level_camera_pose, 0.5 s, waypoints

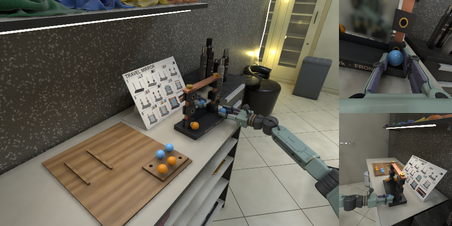R 300 574 1011, -73 9 68, 65 -24 72, 34. Base. Camera 625, 1 50 87, 100 -1 0
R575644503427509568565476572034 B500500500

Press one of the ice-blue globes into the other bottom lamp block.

R570643507427509568565476572025
